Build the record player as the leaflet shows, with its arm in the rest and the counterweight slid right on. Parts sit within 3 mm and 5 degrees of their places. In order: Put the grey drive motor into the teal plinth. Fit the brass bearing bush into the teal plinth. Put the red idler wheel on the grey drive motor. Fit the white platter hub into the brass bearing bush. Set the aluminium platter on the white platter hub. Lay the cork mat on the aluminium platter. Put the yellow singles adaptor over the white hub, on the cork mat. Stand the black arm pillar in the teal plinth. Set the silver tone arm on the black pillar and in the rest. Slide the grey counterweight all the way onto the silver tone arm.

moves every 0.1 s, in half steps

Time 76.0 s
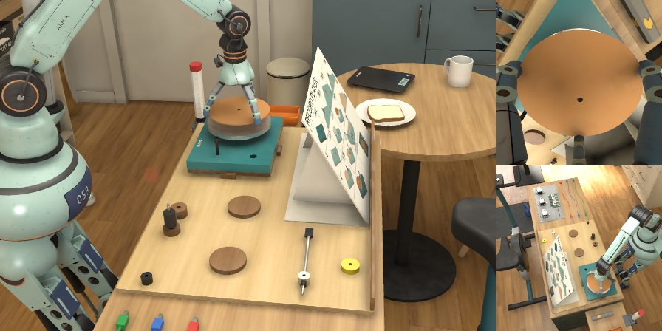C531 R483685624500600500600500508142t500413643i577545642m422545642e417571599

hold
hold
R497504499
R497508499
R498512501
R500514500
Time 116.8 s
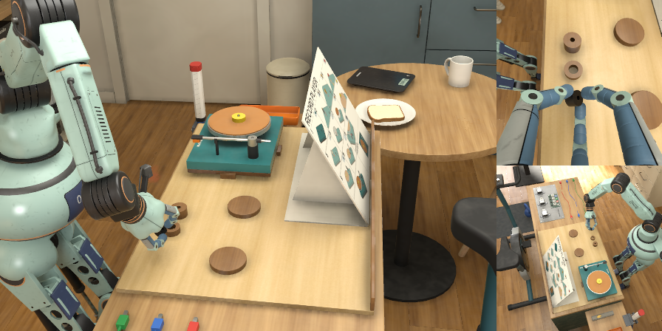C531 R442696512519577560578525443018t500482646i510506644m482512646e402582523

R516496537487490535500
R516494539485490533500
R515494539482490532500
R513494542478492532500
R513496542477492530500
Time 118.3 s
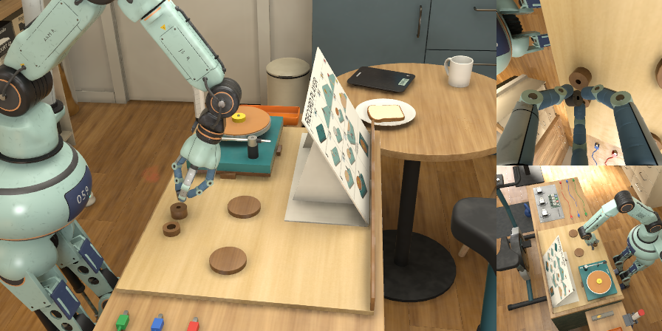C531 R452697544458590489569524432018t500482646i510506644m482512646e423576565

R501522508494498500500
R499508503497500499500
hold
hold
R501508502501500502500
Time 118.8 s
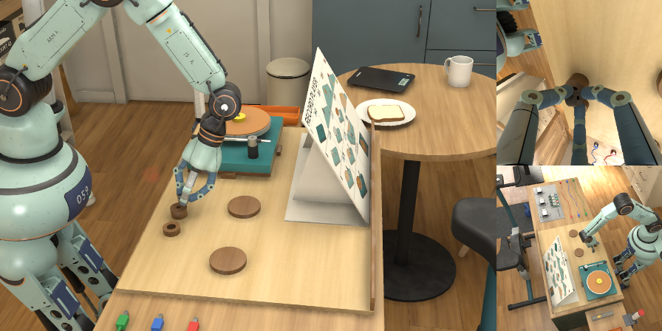C531 R452700545459590486570521432018t500482646i510506644m482512646e424577566

R501516504499500503500
R501514504
R501508502
R500504500
hold
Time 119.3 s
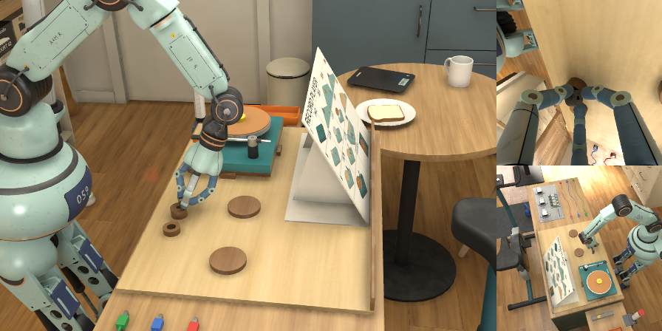C531 R453703545458589485570522432018t500482646i510506644m482512646e426579566

hold
R500502500t500502500m502496499
Rt500500499m500500501
Rt500498500i502501500m498501500
R500502500502500499500t500497500i503502501m497502500
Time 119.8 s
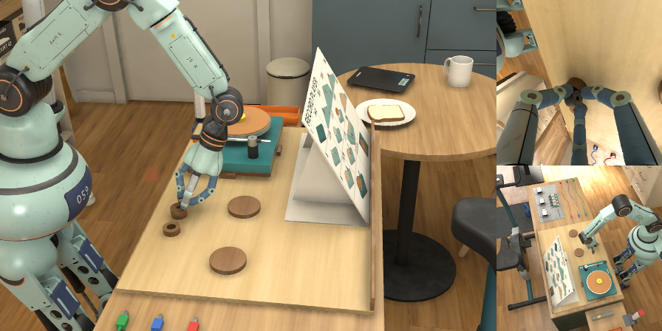C531 R453703545458589485570522432020t500480646i510506644m481512647e426579566

R497500499504500488500i503502500
R495496498508500476500
R493494498511500466500t500499500i504502501m500499500
R495496498514500463500t500499500i504502501m501499500
R495498498514500463500t500499500i504502501m502498500
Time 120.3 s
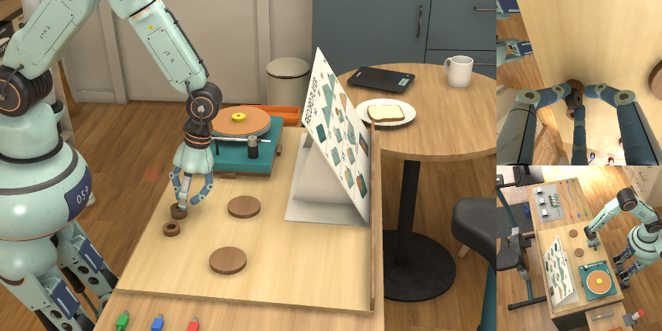C531 R452703545476597491573512433027t500478646i514508644m478513646e417571564

R496498500512500464500t500499500i503502501
R496498500513500465500m501499500
R495498498512502468500i502501501
R497500497506502481500
Ri502501501
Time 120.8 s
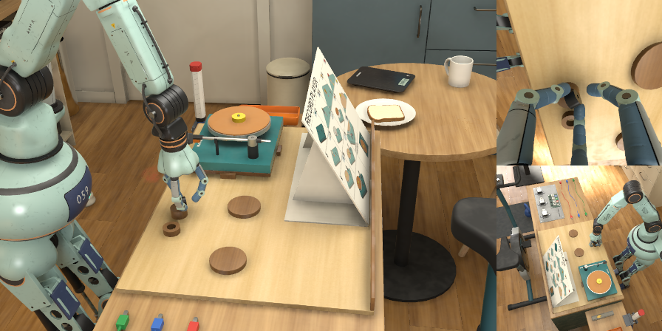C531 R452702545508600502574495433029t500477646i518511646m480512646e408564561

Rm499500500
Rt500499500
R500500500t500505500i496498500m504497500
Rt500505500i496498500
hold
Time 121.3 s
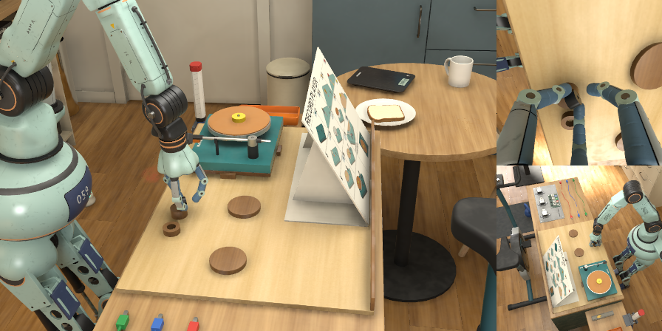C531 R452702545508600502574495433025t500479647i517510646m481511647e408564561

Rt500501499i498499499m503498498
Rt500504497i495497497m506496496
hold
R500496500t500506498i495497498m506495498
R500472500m504494498
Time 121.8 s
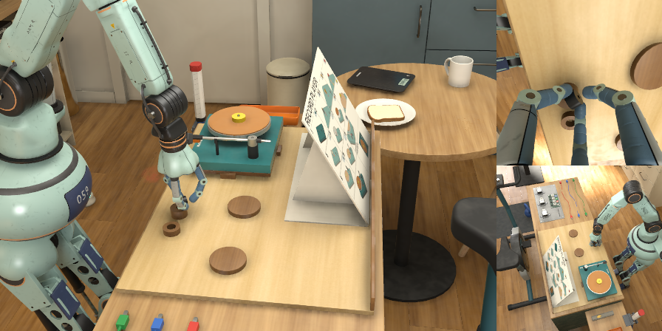C531 R452702545508600502574495433019t500480646i512507644m484511645e408564561

R506446504500502500500
R526436518500508500500
R547438534500514500500
R566452546500518500500
R575468553500518500500
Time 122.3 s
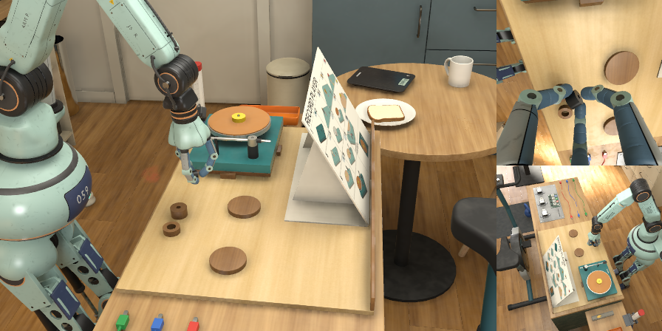C531 R459688550509600501569495428018t500480646i510506643m484511646e402559568

R579476558500518500500
R579478558502518499500
R583478559502518499500
R582482559500518500500m504492497
R582482561500520500500
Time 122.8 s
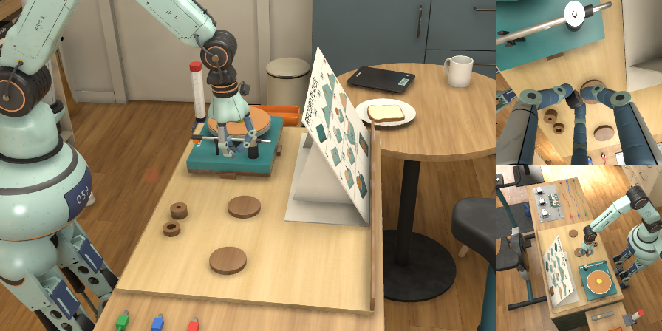C531 R482681566508600500555495417018t500480646i510506643m484511646e411564575

R582484559501520497500
R583486559501518497500
R581494558501518497500
R570514551500518500500
R555536539500516500500
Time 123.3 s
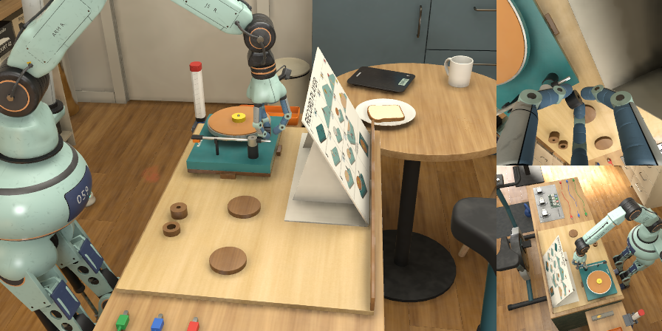C531 R506679583508600498537495407018t500480646i510506643m483510646e424575581

R532546522
R509544507501502497500
R500526500
hold
hold
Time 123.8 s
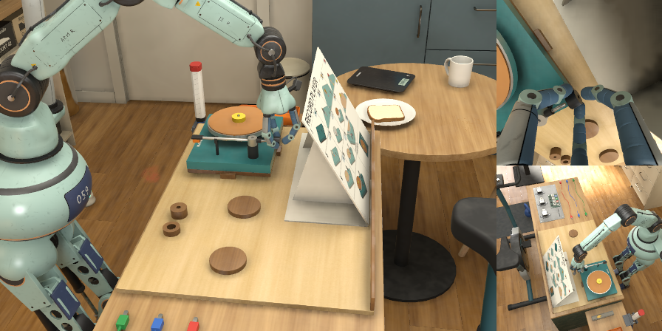C531 R510688586509600498534496406018t500480646i510506643m483510646e430582583

hold
hold
R497502499500504500500m503493498
R493502498500506500500
R494500500
R494500500
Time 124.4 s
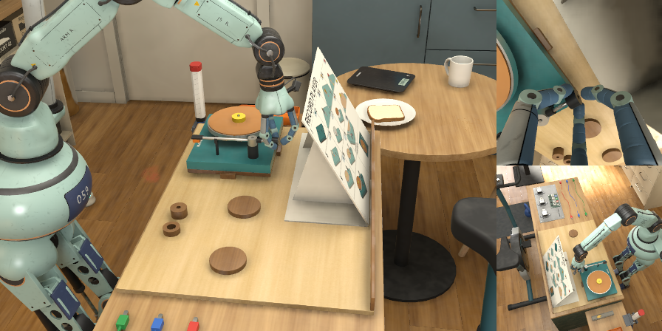C531 R509688586509600498531496405018t500480646i510506643m482510647e429581583

hold
R494500502
R490500502
R486500503
hold
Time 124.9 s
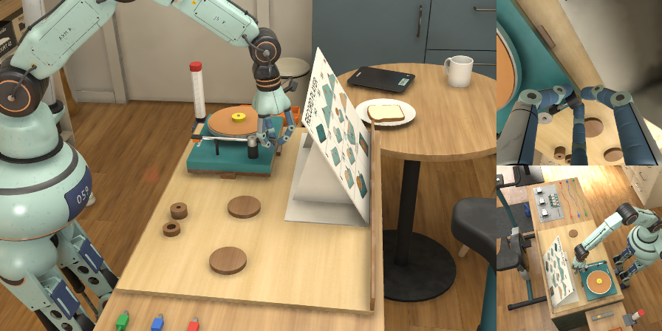C531 R507688586509600498531496405018t500480646i510506643m482510647e428579583

hold
R500500500
hold
hold
R494498500499498498500
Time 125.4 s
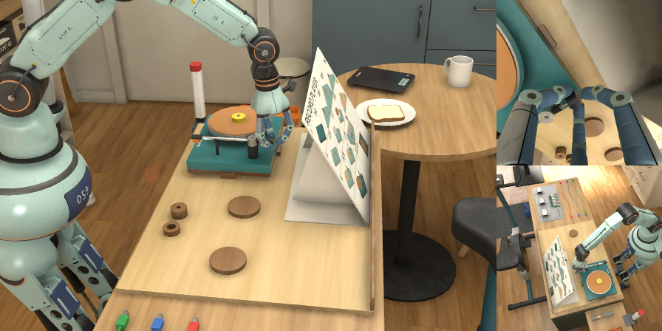C531 R506688586509600498531496405018t500480646i510506643m482510647e428579583

R488498502498498494500
R484500504
R484500504m505494497
R486500503500498500500
R488500502
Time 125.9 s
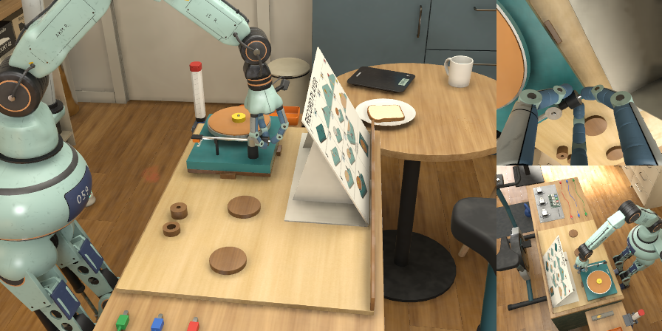C531 R502688587512599498532494406019t500480646i510506643m482510647e425576584

R492500501
hold
hold
hold
hold
R496500501
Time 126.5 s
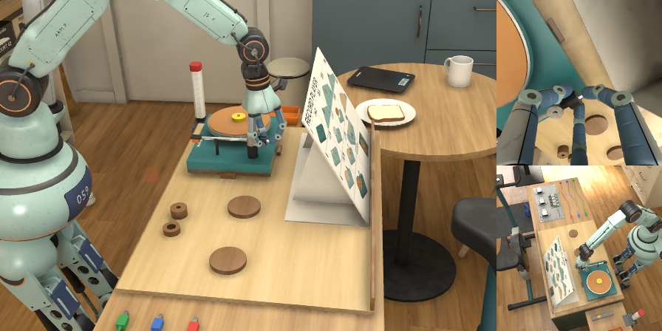C531 R502688587511599498533494406019t500480646i511507644m483510646e424575584

hold
hold
hold
R499502498t500503499m502497499
R499504498t500499500i499500500m501500500
Rt500498500i502501500m498501500
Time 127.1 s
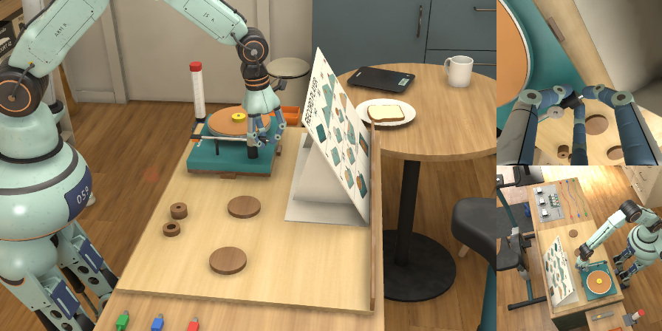C531 R501688587512599498533494406020t500480646i512507644m483511647e424575584

R498498501t500496500i504502500m496502500
R498476501t500490500i512507501m490505500
R499454503499500498500t500485500i519511501m487507500
R493442505493502494500t500489500i516509502m490505500
R484444508485502488500t500495500i509505501
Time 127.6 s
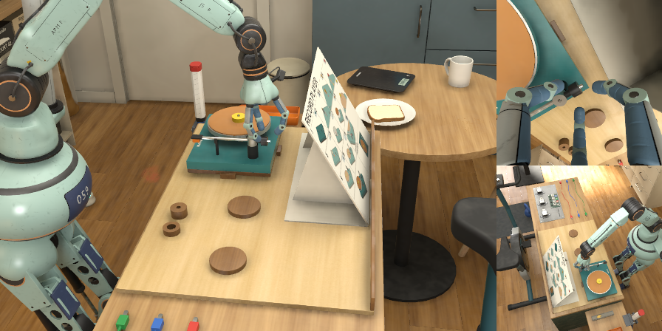C531 R500680588513599495532491406051t500465647i528516646m471517647e419571584

R477454513480502482500i502501501
R471464515478502476500
R468472516483500470500
R466476517488496468500
R465476515497494469500
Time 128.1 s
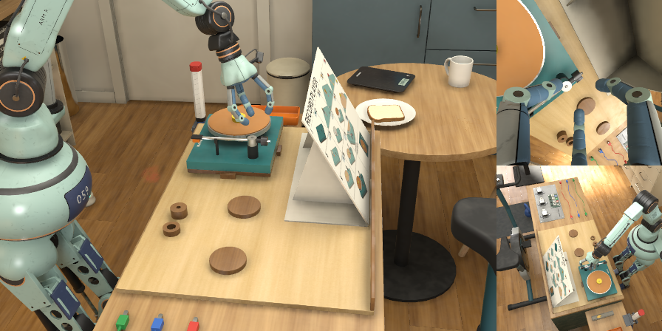C531 R493670591536591480527469409055t500465647i530517647m469518647e404560588

R464476518505494468500
R463478516511494472500
R469482514514494480500
R484490508509496490500
hold
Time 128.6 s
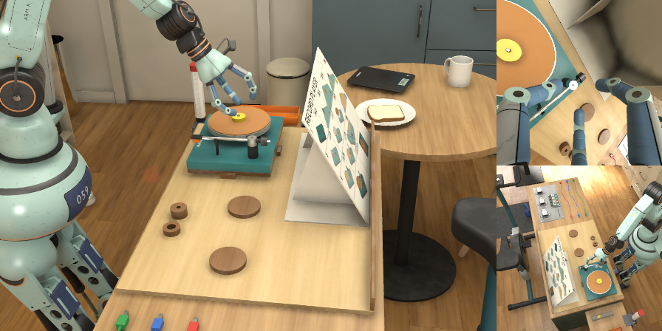C531 R486665595556582489525471408055t500465647i530517647m469518647e390553585

hold
R502500499
hold
hold
hold
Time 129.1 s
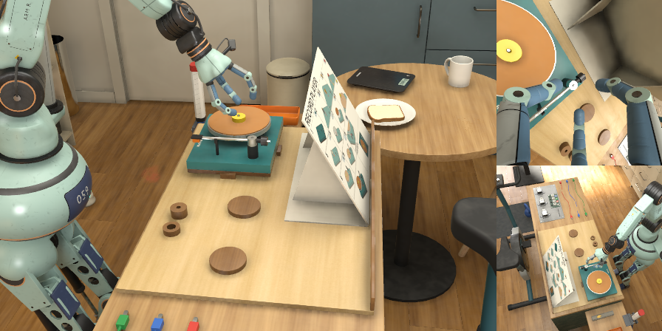C531 R486664595556582490525471408055t500465647i530517647m469518647e390553585

hold
hold
hold
hold
hold
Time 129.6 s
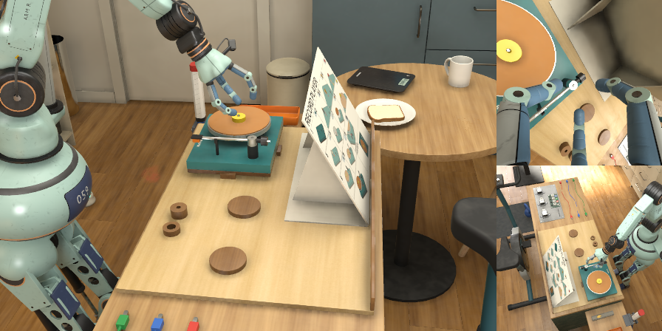C531 R486664595556582490525471408055t500465647i530517647m469518647e390553585

done
